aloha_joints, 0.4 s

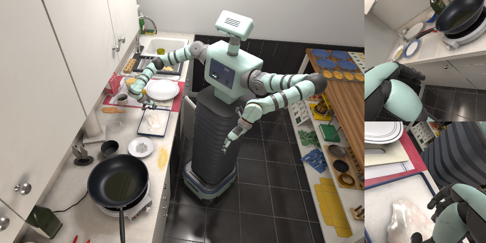R joints 41 54 -46 78 135 -123 -82, 399 -320 77, 10 -4 -99, -86 50 -11, 28, tips 13 11 91, 13 68 91, 5 36 63. L joints -10 123 8 124 100 -47 61, 397 361 332, 0 0 -100, -100 0 0, 81, tips 13 10 103, 18 -89 104, 3 -89 105. Torso joints 432. Base. Camera 1045 720 1198, -48 -51 -71, -75 67 2
[-0.176, 2.150, 0.139, 2.158, 1.752, -0.824, 1.059, 1.00, 0.013, 0.010, 0.103, 0.018, -0.089, 0.104, 0.003, -0.089, 0.105, 0.708, 0.941, -0.810, 1.369, 2.363, -2.140, -1.429, 0.35, 0.013, 0.011, 0.091, 0.013, 0.068, 0.091, 0.005, 0.036, 0.063, 0.432, 0.000, 0.000, 0.000]

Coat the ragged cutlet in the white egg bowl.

[-0.177, 2.150, 0.139, 2.158, 1.751, -0.824, 1.059, 1.00, 0.013, 0.010, 0.103, 0.018, -0.089, 0.104, 0.003, -0.089, 0.105, 0.637, 1.024, -0.721, 1.453, 2.351, -1.892, -1.151, 0.35, 0.013, 0.011, 0.091, 0.013, 0.068, 0.092, 0.005, 0.036, 0.063, 0.431, 0.000, 0.000, 0.000]
